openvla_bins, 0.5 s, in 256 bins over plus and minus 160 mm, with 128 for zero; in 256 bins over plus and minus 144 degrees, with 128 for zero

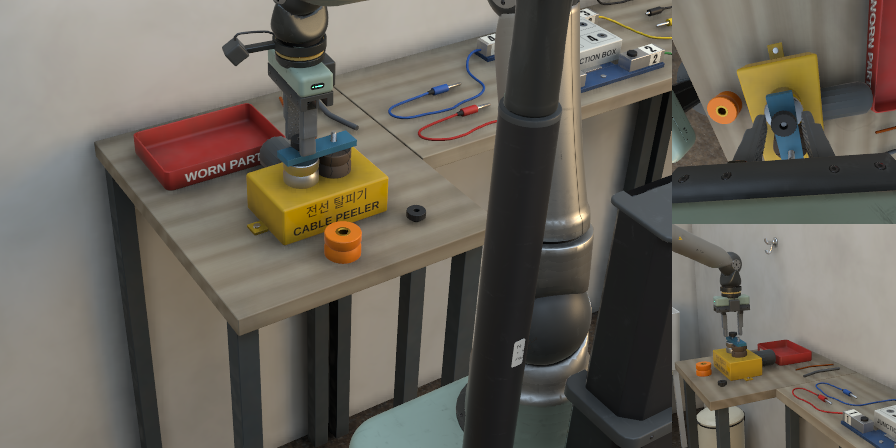R -48 -117 1518, -1 82 58, -42 -53 74, 38. Camera 911, 1 -82 -58

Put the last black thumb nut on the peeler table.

128 128 128 128 142 138 88
